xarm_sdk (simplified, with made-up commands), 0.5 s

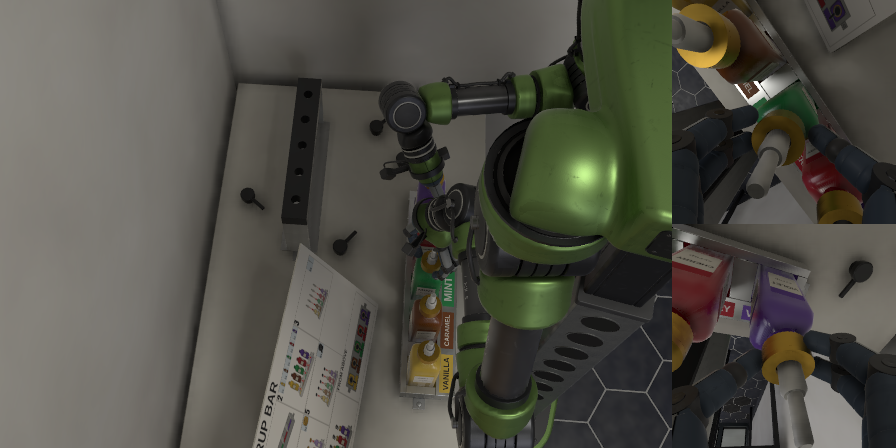R 217 -117 186, -17 -24 -96, 57 -82 10, 30, tips 0 -23 144, 12 23 146, -12 25 146. L 183 51 187, -6 21 -98, 86 -48 -16, 39, tips 0 28 145, 12 -28 147, -12 -29 147. Base. Camera 176 617 1548, 13 -39 -91, -96 -29 -1
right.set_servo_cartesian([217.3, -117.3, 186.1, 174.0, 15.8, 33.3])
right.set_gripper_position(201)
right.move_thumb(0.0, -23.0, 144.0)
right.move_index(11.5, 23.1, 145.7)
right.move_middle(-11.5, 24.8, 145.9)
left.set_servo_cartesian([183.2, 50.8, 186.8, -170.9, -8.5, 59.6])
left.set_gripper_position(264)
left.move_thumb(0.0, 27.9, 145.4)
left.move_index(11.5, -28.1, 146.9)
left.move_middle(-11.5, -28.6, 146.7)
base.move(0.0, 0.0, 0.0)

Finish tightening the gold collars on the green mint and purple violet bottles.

right.set_servo_cartesian([218.9, -119.1, 185.8, 173.9, 16.0, -15.9])
right.set_gripper_position(100)
right.move_thumb(0.0, -0.1, 135.0)
right.move_index(11.5, 3.9, 139.8)
right.move_middle(-11.5, 3.7, 139.3)
left.set_servo_cartesian([182.7, 52.6, 187.2, -170.8, -8.8, 121.3])
left.set_gripper_position(281)
left.move_thumb(0.0, 29.6, 145.4)
left.move_middle(-11.5, -29.7, 146.7)
base.move(0.0, -0.1, 0.0)
